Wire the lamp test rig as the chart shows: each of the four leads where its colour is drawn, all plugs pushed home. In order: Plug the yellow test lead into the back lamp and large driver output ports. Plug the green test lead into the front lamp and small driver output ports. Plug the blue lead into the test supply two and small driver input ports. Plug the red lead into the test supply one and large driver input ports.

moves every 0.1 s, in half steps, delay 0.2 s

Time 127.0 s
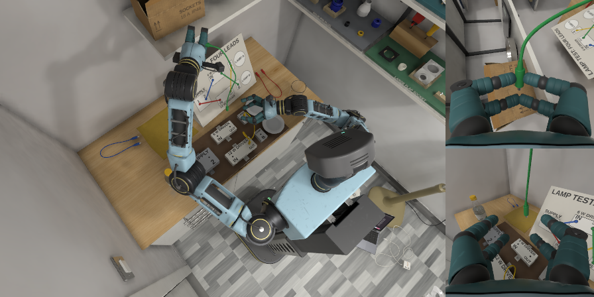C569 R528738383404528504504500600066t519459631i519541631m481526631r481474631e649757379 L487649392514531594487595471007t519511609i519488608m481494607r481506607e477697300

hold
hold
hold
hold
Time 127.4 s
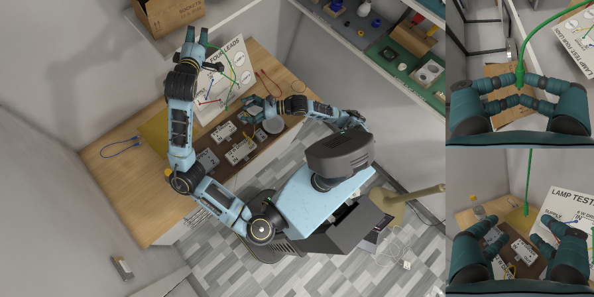C569 R528738383404528504504500600066t519459631i519541631m481526631r481474631e649757379 L487649392514531594487595471007t519511609i519488608m481494607r481506607e477697300

hold
hold
hold
hold
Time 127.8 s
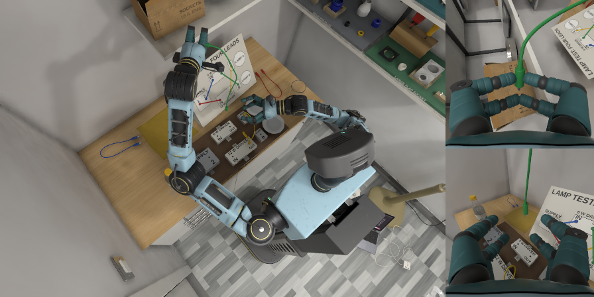C569 R528738383404528504504500600066t519459631i519541631m481526631r481474631e649757379 L487649392514531594487595471007t519511609i519488608m481494607r481506607e477697300

hold
hold
hold
hold
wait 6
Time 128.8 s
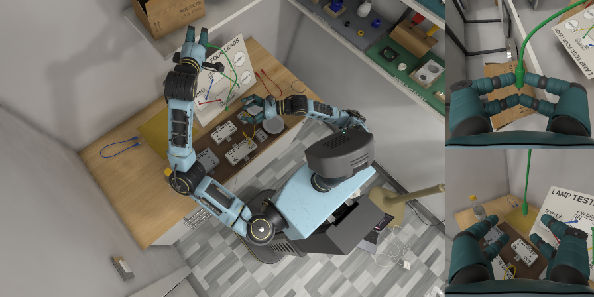C569 R528738383404528504504500600066t519459631i519541631m481526631r481474631e649757379 L487649392514531594487595471007t519511609i519488608m481494607r481506607e477697300

hold
hold
hold
hold
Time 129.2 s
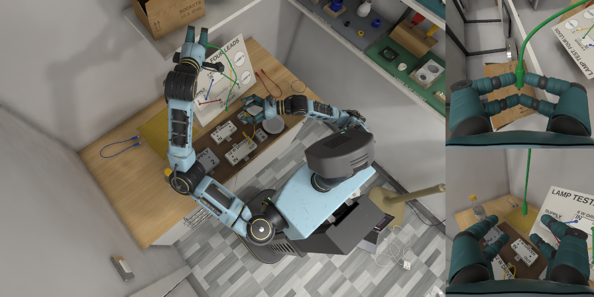C569 R528738383404528504504500600066t519459631i519541631m481526631r481474631e649757379 L487649392514531594487595471007t519512609i519488608m481494607r481506607e477697300

Lt500495497i500507496
hold
hold
hold
hold
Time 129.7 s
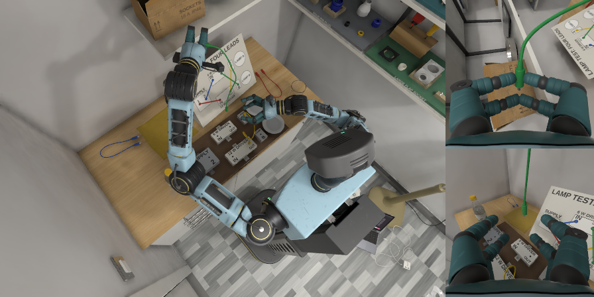C569 R528738383404528504504500600066t519459631i519541631m481526631r481474631e649757379 L487649392514531594487595471007t519511609i519488608m481494607r481506607e477697300

hold
hold
hold
hold
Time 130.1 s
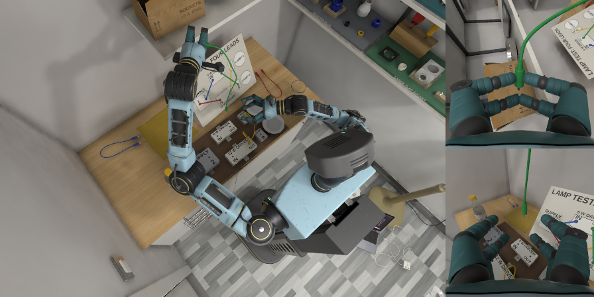C569 R528738383404528504504500600066t519459631i519541631m481526631r481474631e649757379 L487649392514531594487595471007t519511609i519488608m481494607r481506607e477697300

hold
hold
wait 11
R497492500
R492484501
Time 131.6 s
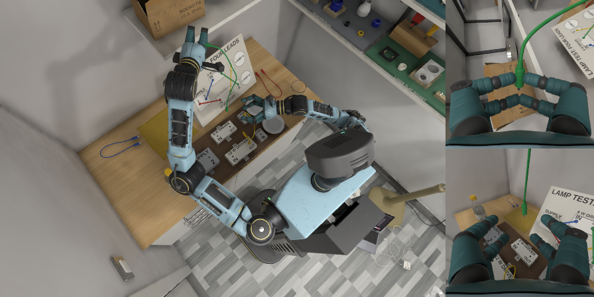C569 R528738383404528504504500600066t519459631i519541631m481526631r481474631e649757379 L487649392514531594487595471007t519511609i519488608m481494607r481506607e477697300

R482470504
R471460508
R458456510503500500500
R451462510
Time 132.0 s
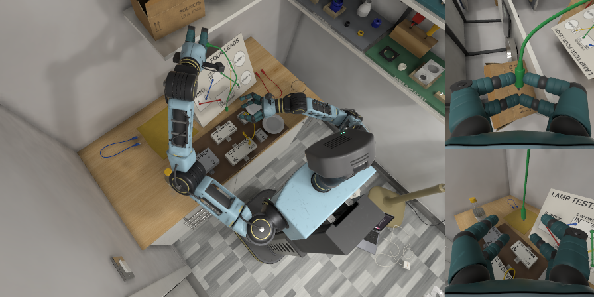C569 R526735384404528504504500600066t519459631i519541631m481526631r481474631e646757380 L487649392514531594487595471007t519511609i519488608m481494607r481506607e477697300

R444478506
R443492504
R453502501
R468504498502500501500
